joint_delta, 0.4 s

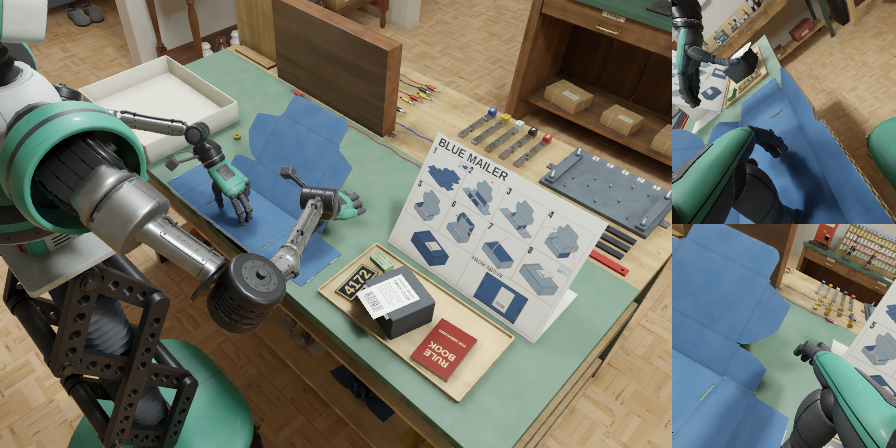R joints 27 60 -49 100 57 -39 34, 478 -238 917, -6 29 -96, 99 10 -4, 96, tips 14 -36 107, 21 130 107, 4 130 108, -13 131 105, -31 124 84. L joints 32 32 -62 90 69 -52 -47, 382 18 842, 0 -1 -100, -10 100 -1, 76, tips 15 -1 125, 24 -92 125, 7 -93 125, -10 -40 66, -21 -39 59. Torso joints 401. Base. Camera -156 -924 1847, 49 51 -71, 72 -70 0

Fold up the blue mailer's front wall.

R501499500498500499499500t501499500i500500500m500500500r500500500l500501499 L501499500498501500499501t500500500i500500500m500500500r501500500l501500500 B487502496
